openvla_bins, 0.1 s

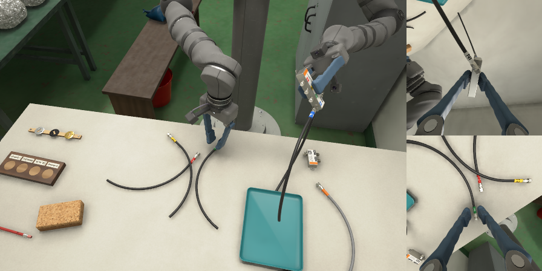R 38 17 892, -2 67 75, -76 -50 42, 18. L 247 -108 677, -50 60 -62, 66 -19 -72, 16. Camera 753, -4 -62 -78

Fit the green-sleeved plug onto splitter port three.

128 130 131 128 128 128 36 128 128 128 128 128 128 0
